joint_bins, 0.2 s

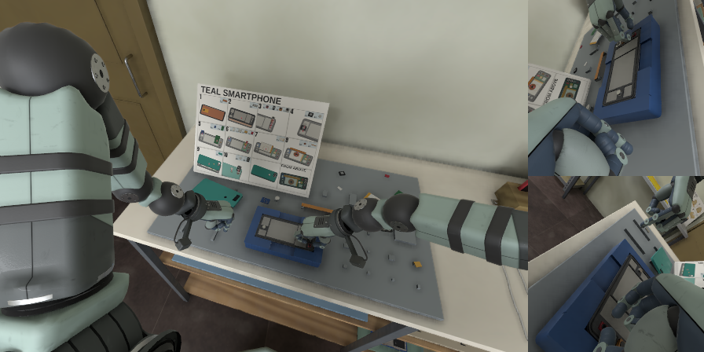R joints 105 20 54 99 19 -16 -96, 440 24 51, 0 1 -100, -4 100 1, 6, tips 14 26 90, 15 53 91, 5 37 63, -8 34 55. L joints 139 19 -27 133 -41 7 -77, 385 248 76, 0 0 -100, -73 68 0, 0, tips 18 -37 67, 15 -41 105, 5 -36 62, -8 -33 56. Torso joints 760. Base. Head 22 48. Camera 128 30 642, 62 25 -74, 37 -93 0

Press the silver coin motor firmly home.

127 127 128 127 127 129 128 18 128 128 128 128 128 128 128 128 128 128 128 128 128 128 128 128 128 128 128 0 128 128 128 128 128 128 128 128 128 128 128 128 128 128 128 128 128 128
